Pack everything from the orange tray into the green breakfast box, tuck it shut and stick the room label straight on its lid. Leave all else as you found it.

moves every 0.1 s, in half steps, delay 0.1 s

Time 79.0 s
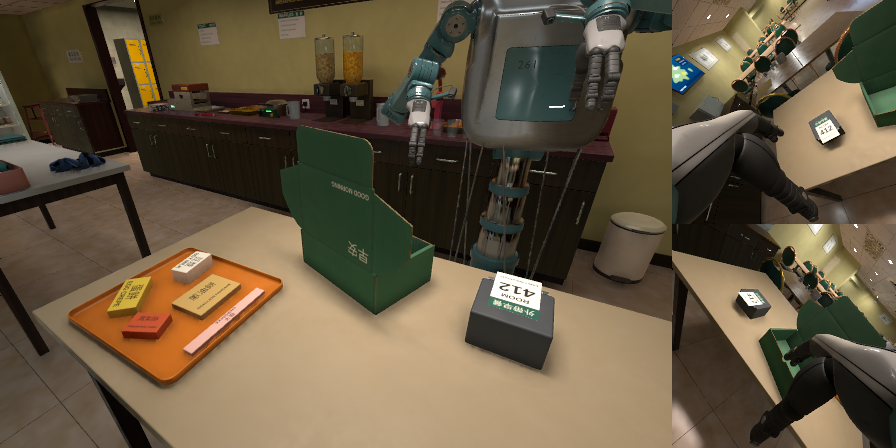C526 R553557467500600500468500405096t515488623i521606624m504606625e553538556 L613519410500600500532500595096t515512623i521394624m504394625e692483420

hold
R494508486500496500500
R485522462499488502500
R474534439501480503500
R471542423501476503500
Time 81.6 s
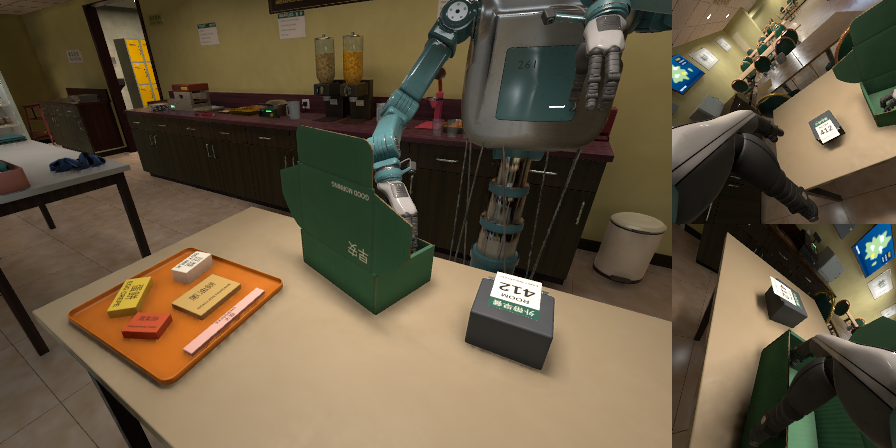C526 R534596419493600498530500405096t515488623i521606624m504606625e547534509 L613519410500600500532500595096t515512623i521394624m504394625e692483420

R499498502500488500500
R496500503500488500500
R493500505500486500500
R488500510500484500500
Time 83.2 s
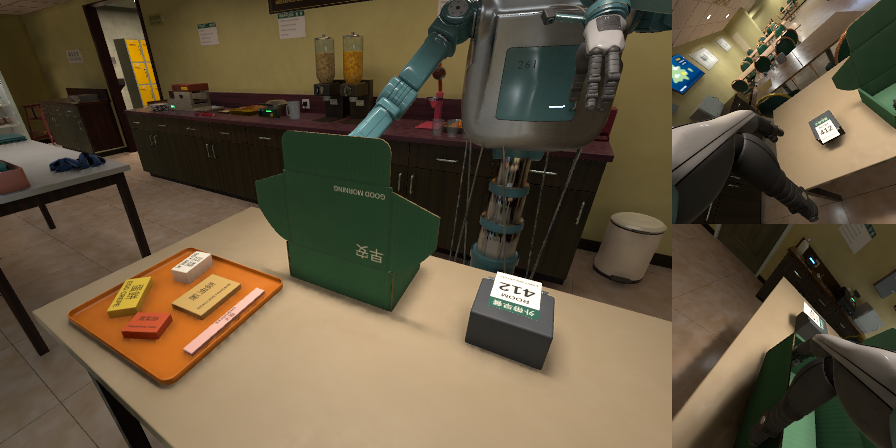C526 R525596425495600495571500429096t516488623i521606624m504606625e542525499 L613519410500600500532500595096t515512623i521394624m504394625e692483420

R500500500
hold
hold
R500498500500508500500 L514490489
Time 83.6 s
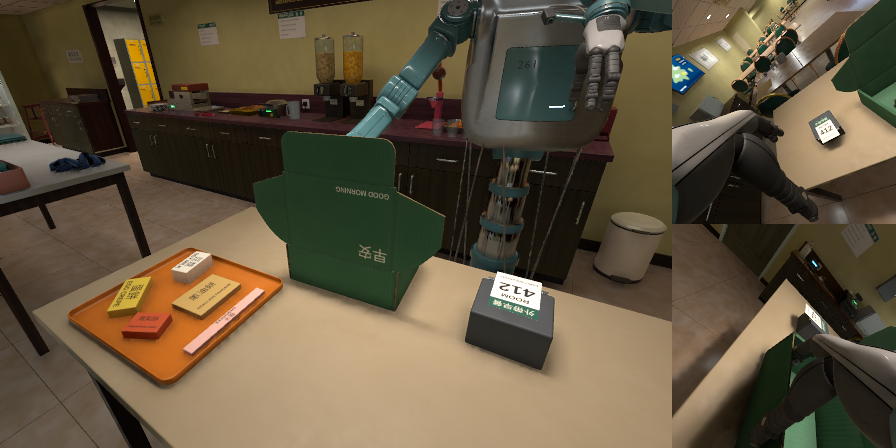C526 R525596425495600495572500431096t514488623i521606624m504606625e542524498 L613519410500600500532500595096t515512623i521394624m504394625e692483420

R500496500500516500500t500501500 L529480476
R499488502500520500500t501500500 L539476470
R500476500500520500500 L538476472
R500452500500514500500 L536476471
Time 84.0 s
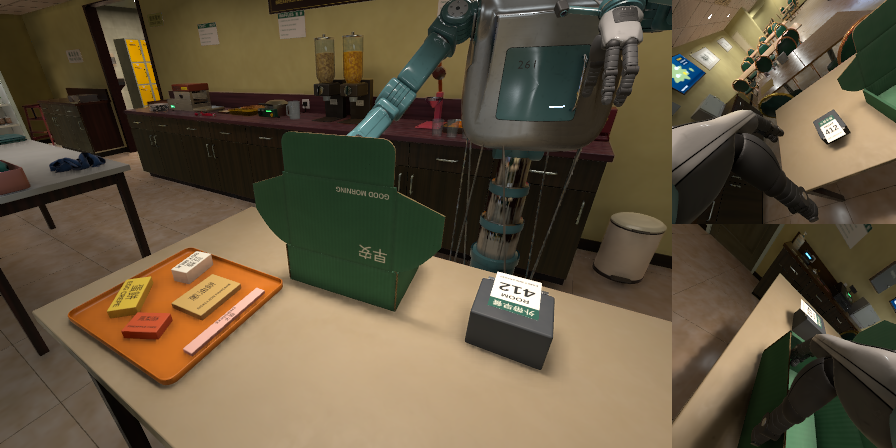C526 R525595425495600495566500424096t514488623i522606624m504606625e542526502 L618516406500600500532500595096t515512623i521394624m504394625e697482419

R496428503t501500500 L536476471
R493406510501502498500 L536476471
R488396521501498498500 L536476471
R481396535502494496500 L536476471
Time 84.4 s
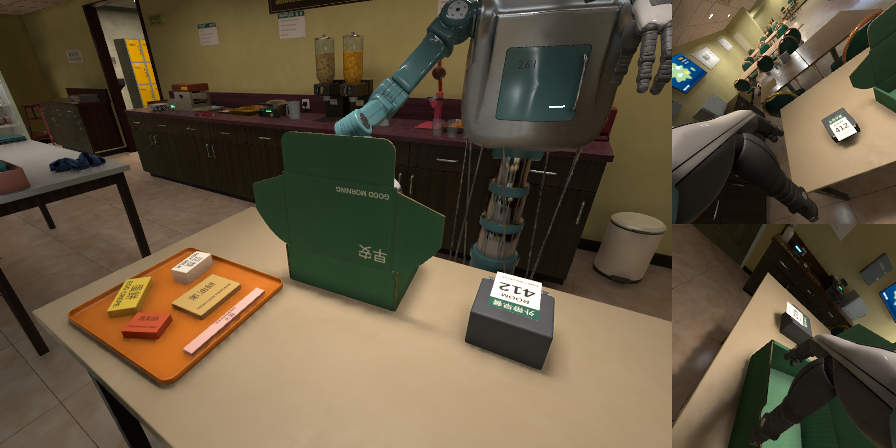C526 R524581426494600496560500420096t515488623i522606624m504606625e537526510 L625511400500600500532500595096t515512623i521394624m504394625e705480419

R473402547504492495500 L536476471
R468404551504490495500 L536476471
R470404552504490495500 L535478473e530484503
R470404552503490495500 L521486484
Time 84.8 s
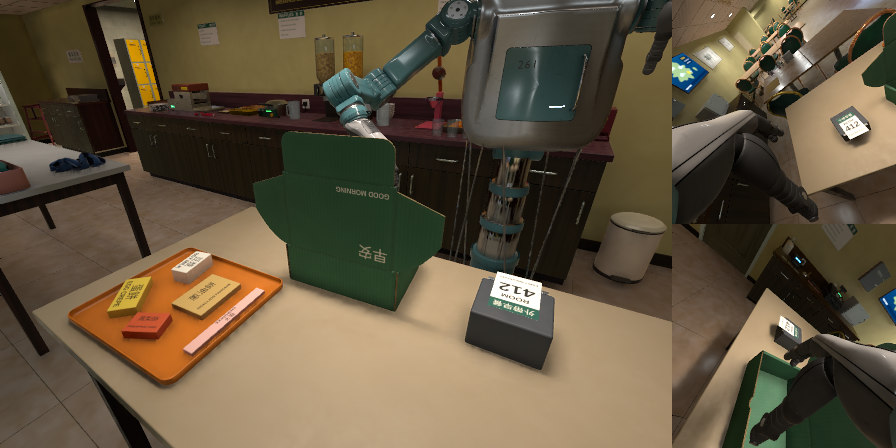C526 R519560435496600497564500423096t515488623i522606624m504606625e529519517 L633506394500600500532500595096t515512623i521394624m504394625e712478419

R470406552502490496500i499500500
R472416549504490497500 L500500500
R476430540504492497500
R487458523
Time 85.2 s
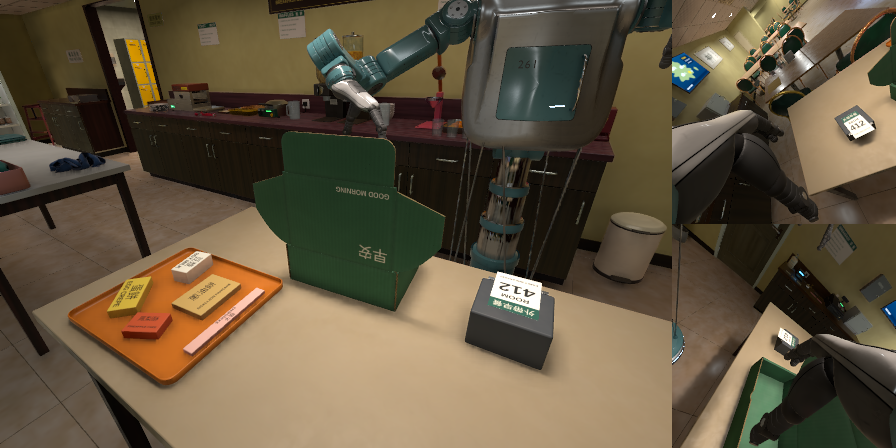C526 R513541446499600499570500428096t515488623i521606624m504606625e523510523 L636504391500600500532500595096t515512623i521394624m504394625e714476419

R496484509
hold
hold
hold
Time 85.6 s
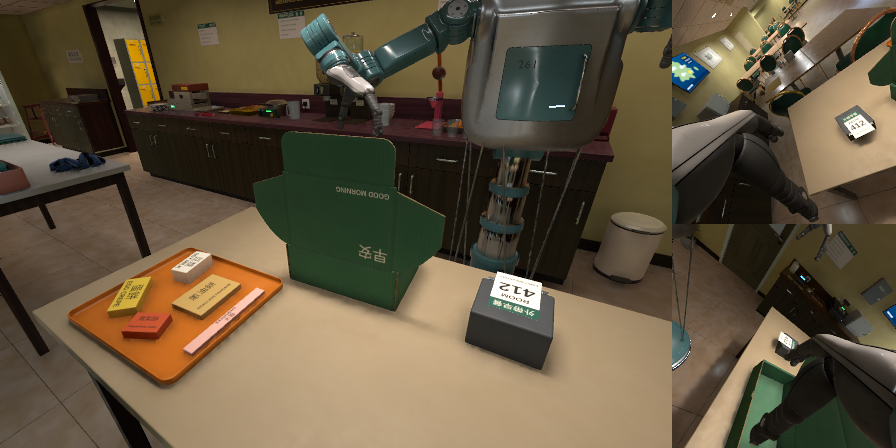C526 R512535449500600500571500430096t515488623i521606624m504606625e522508524 L636504391500600500532500595096t515512623i521394624m504394625e714476419

B500498501
B502492503
R498502499 B504483506
B505474510
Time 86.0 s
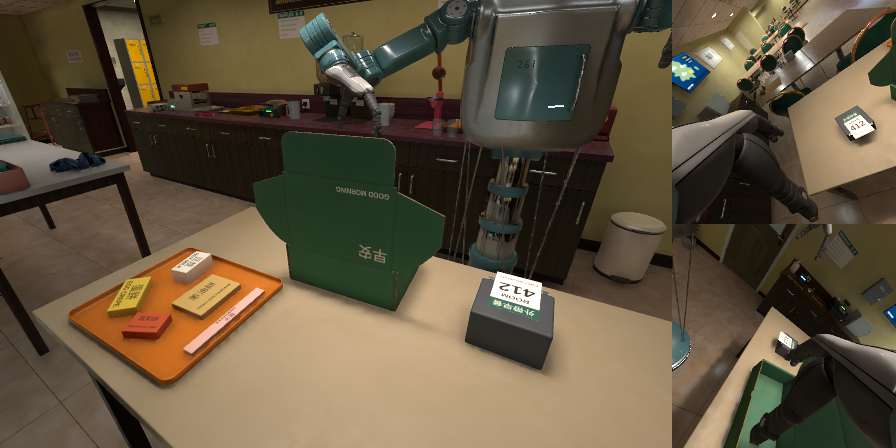C526 R511535448499600500571500430096t515488623i521606624m504606625e520508523 L635504392500600500531500595096t515512623i521394624m504394625e713476420

B507466513
B509458516
B510451519
B511446521
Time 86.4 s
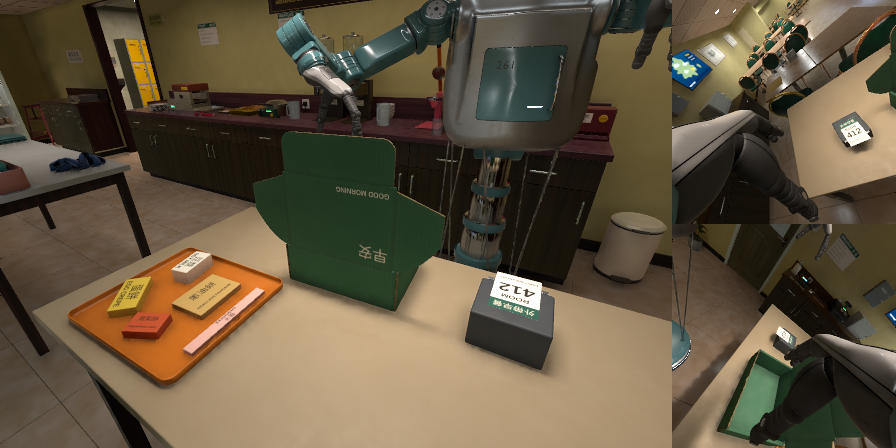C526 R497535444500600500574500433096t515488623i521606624m504606625e506508520 L624504393500600500527500596096t515512623i521394624m504394625e703476424

B513441522
B514437524
B514435525
B515434526
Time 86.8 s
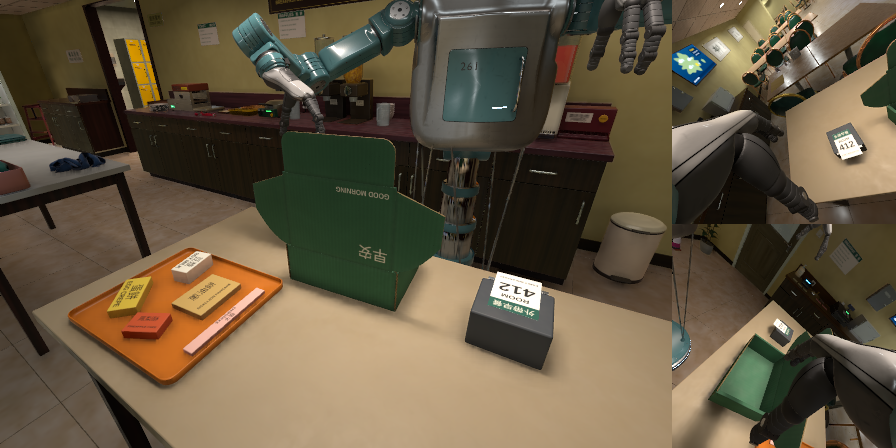C526 R476535436500600500579500439096t515488623i521606624m504606625e480508513 L606504394500600500520500598096t515512623i521394624m504394625e683476430

B515433526
B515434526
B514436524
B513440523
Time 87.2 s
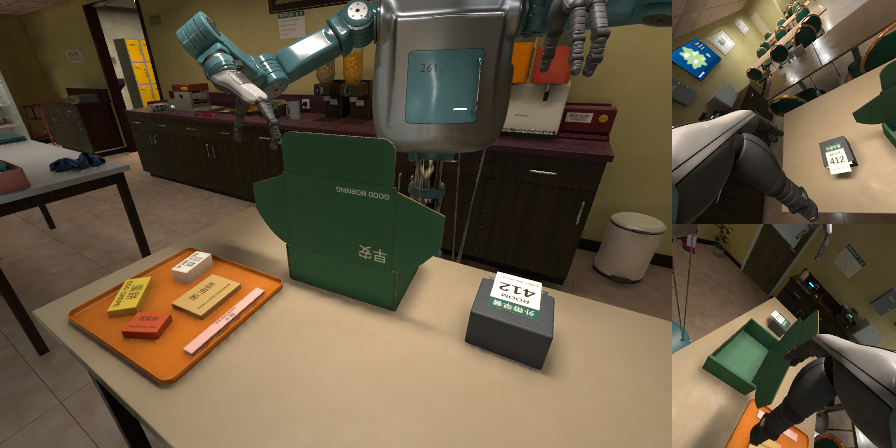C526 R453535425500600500584500445096t515488623i521606624m504606625e452508502 L586504394500600500512500599096t515512623i521394624m504394625e660476436

B512444522
B511449520
B509455517
B508463514
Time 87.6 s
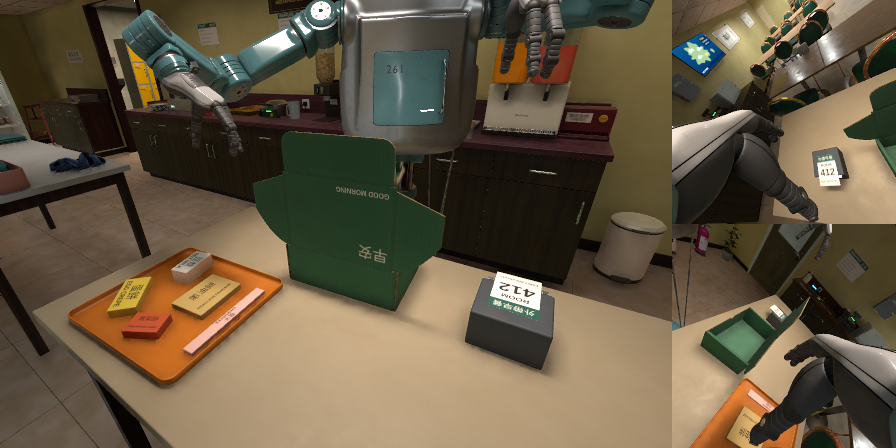C526 R435535415500600500587500450096t515488623i521606624m504606625e428508491 L570504392500600500506500600096t515512623i521394624m504394625e640476439

B506471511
B504479508
B502488505
hold
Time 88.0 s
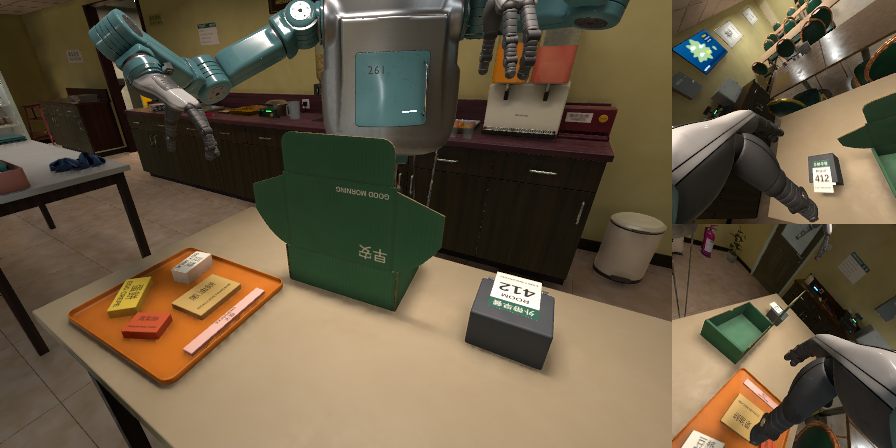C526 R427535410500600500588500453096t515488623i521606624m504606625e415508485 L562504391500600500503500600096t515512623i521394624m504394625e630476441

hold
hold
R500504500 L500504500
R498514499e501514498 L498514499e495528496
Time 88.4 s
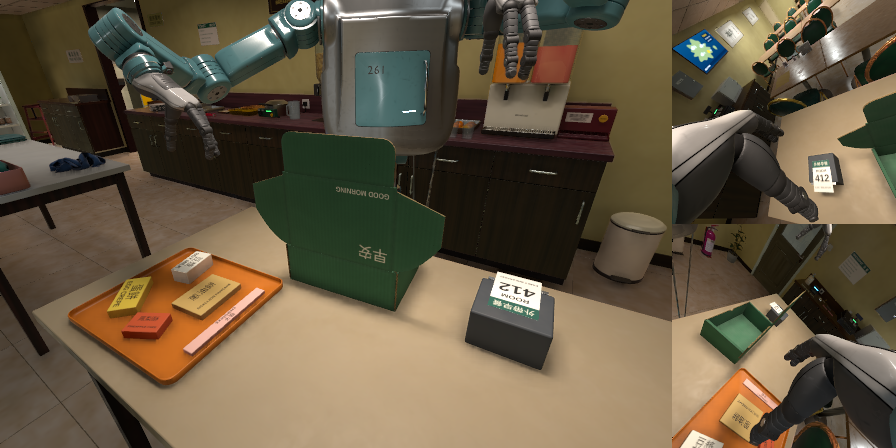C526 R427535410500600500588500453096t515488623i521606624m504606625e415508484 L563504391500600500503500600096t515512623i521394624m504394625e629476441

R498526499e501528498 L498526499e492548494
R501536498e499538497 L501536498e493560492
R501544498e498544499 L501544498e493564492
R500554500e499550502 L498554499e495572493
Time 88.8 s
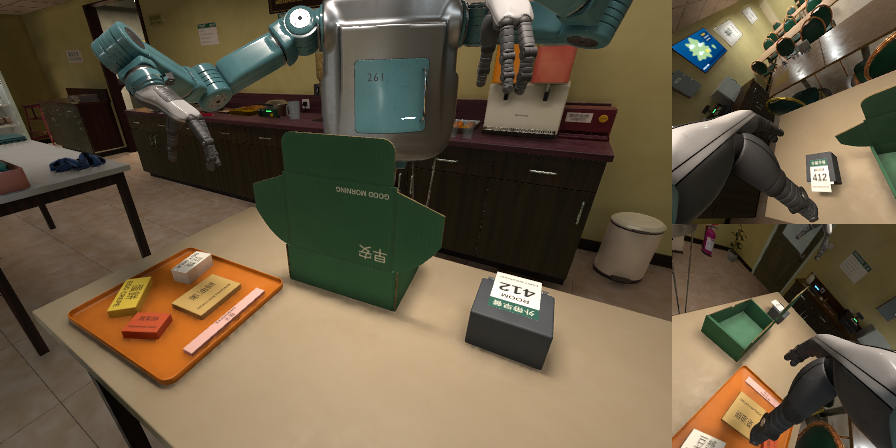C526 R427541410500600500588500453096t515488623i521606624m504606625e415513484 L562510391500600500503500600096t515512623i521394624m504394625e628484440

R499552502e499548502 L498552499e495566493
R500542500e498542499 L500542500e495556493
R500538500e496540498 L502538501e497550492
R500542500e496542498 L500542500e497554492
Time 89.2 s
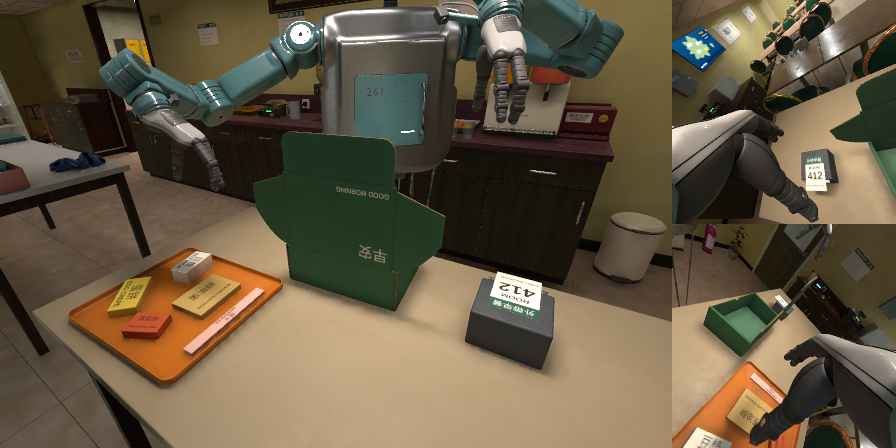C526 R427552410500600500588500453096t515488623i521606624m504606625e414522484 L562520391500600500503500600096t515512623i521394624m504394625e627498438

R500542500e496542498 L501542498e495554491
R500542500e496542498 L500542500e495554491
R500540500e496542498 L500540500e496552489
R500542500e496542498 L498542499e496554489
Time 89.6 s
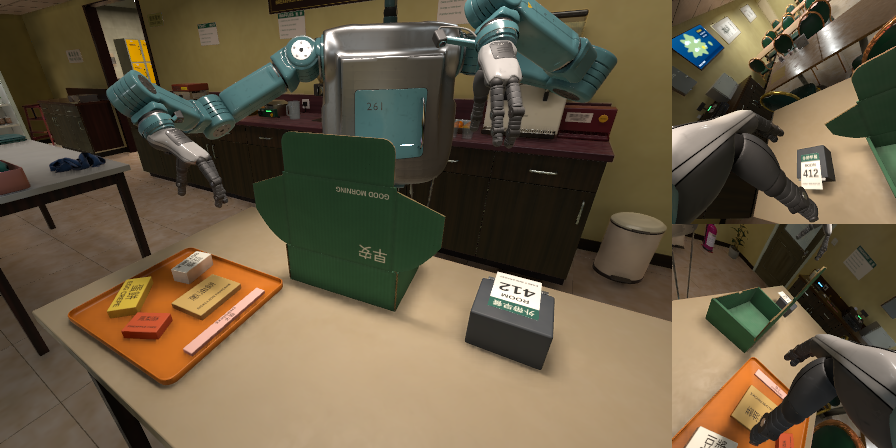C526 R427561410500600500588500453096t515488623i521606624m504606625e414531484 L562529391500600500503500600096t515512623i521394624m504394625e626509437

R500540500e496542498 L500542500e496552489
R500542500e496542498 L500542500e496552489
R500542500e496542498 L500542500e495554488
R500542500e496542498 L500542500503500499500e495554488
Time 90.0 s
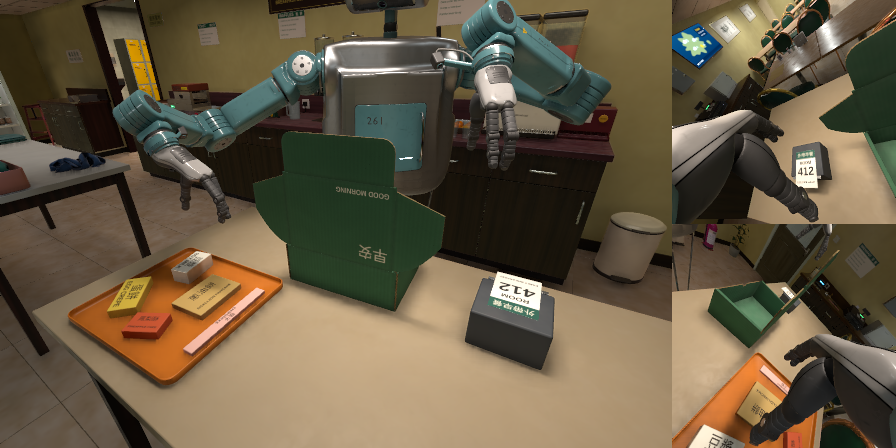C526 R427569410500600500588500453096t515488623i521606624m504606625e413540484 L562538391500600500503500600096t515512623i521394624m504394625e626521435

R500540500e496540498 L500540500e495552488
R500538500e494538499 L500538500500500500500e496550489
R499540502e494540499 L500540500e496554489
R499540502e494540499 L500540500e493556488
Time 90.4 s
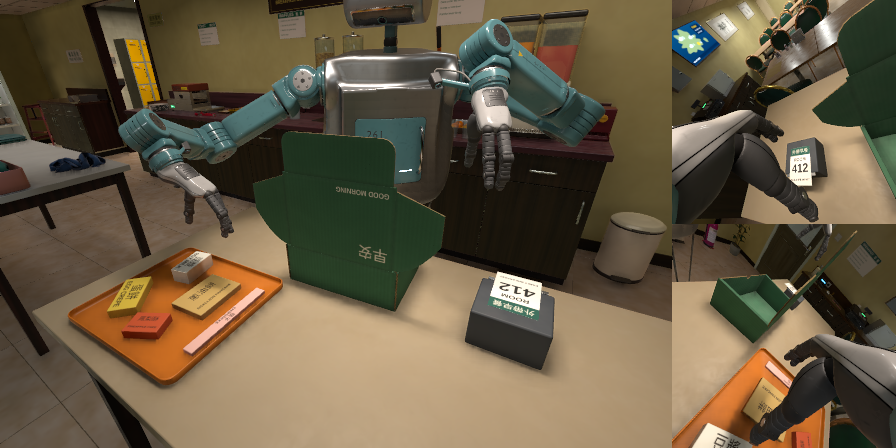C526 R427578410500600500588500453096t515488623i521606624m504606625e412549484 L562546391500600500503500600096t515512623i521394624m504394625e625532432

R500538500e494540499 L499540502e491556487
R500532500e495538497 L499532502e490552484
R500524500e495532497 L500524500e489546486
R500512500e496518500 L500510500e491528491
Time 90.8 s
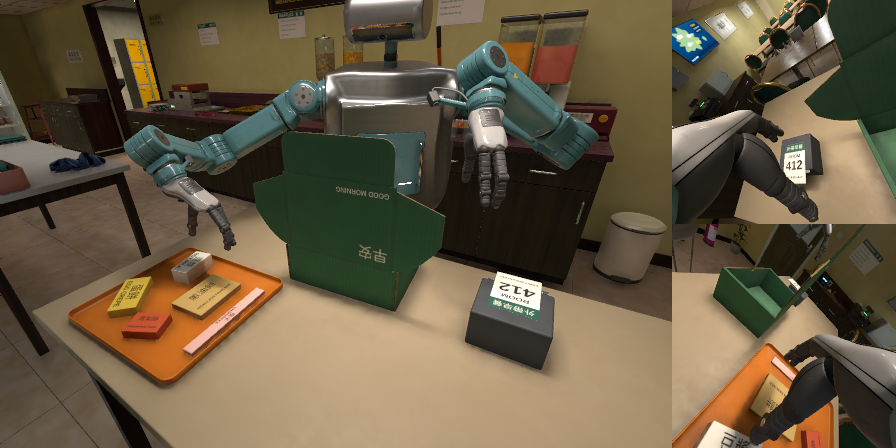C526 R427585410500600500588500453096t515488623i521606624m504606625e411558485 L562554391500600501503499600096t515512623i521394624m504394625e623543430

hold
L501498503
hold
L500504500500500500500
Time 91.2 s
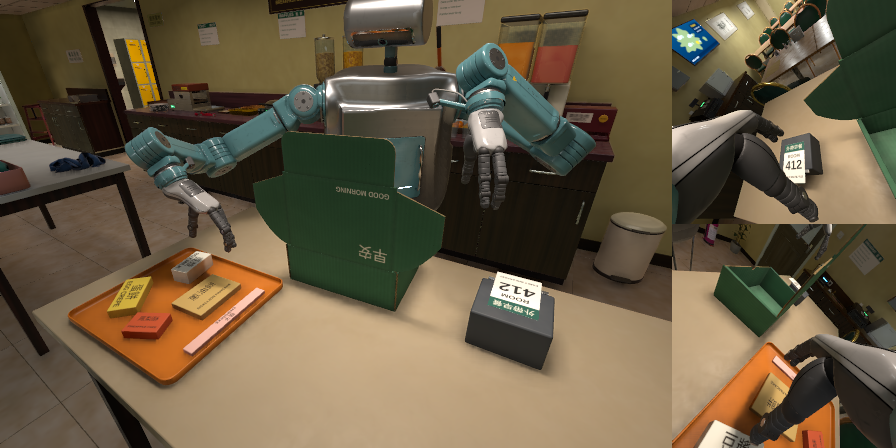C526 R427586410500600500588500453096t515488623i521606624m504606625e410560485 L562554391500600500503500600096t515512623i521394624m504394625e622546428

R500502500
R501502498t500501500i500499500m500499500
R501506480
R500514458
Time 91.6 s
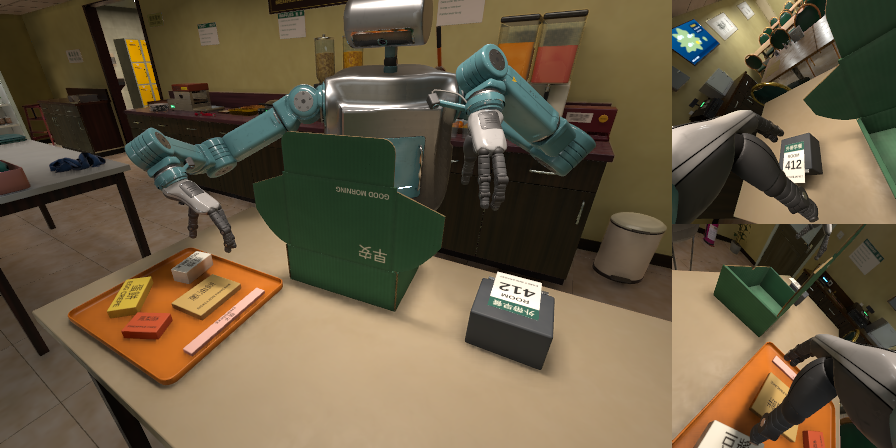C526 R427586409500600500588500453096t515489623i521605624m504606625e410560484 L562554391500600500503500600096t515512623i521394624m504394625e622547429

R499520437
R498522430500498500500
R500520436500498500500
R500516449
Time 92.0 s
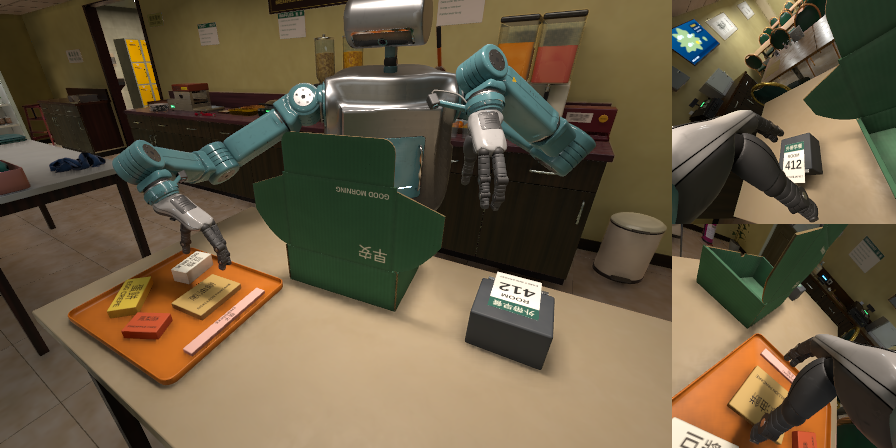C526 R426590397500600500589500454096t515489623i521605624m504606625e415561473 L562554391500600500503500600096t515512623i521394624m504394625e622547429

R500510469
R500506487
R499502497
hold
